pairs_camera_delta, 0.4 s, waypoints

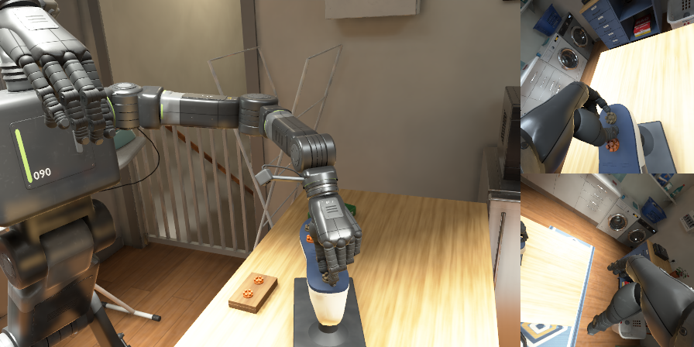R -222 -60 540, 6 93 35, 78 17 -60, 96, tips 15 -12 123, 21 106 124, 4 106 125, -13 107 122, -28 104 102. L 122 180 812, 7 93 36, -25 -33 91, 15, tips 16 -25 125, 16 -68 125, 7 -43 70, -10 -40 62, -21 -40 56. Base. Camera 1480, -6 -93 -35

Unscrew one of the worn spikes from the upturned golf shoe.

R: position x=+0 y=+0 z=+0 thumb thumb_x=+0 thumb_y=+0 thumb_z=+0 | L: position x=+2 y=+0 z=-1 rotation rx=+2.5 ry=+35.9 rz=+13.8 grip=-4 thumb thumb_x=-1 thumb_y=-5 thumb_z=+0 index index_x=-1 index_y=+2 index_z=+1 middle middle_x=-1 middle_y=-1 middle_z=+4 ring ring_x=+0 ring_y=+0 ring_z=+4 little little_x=+0 little_y=+1 little_z=+3 | base forward=+0 left=+0 turn_left=+0.0
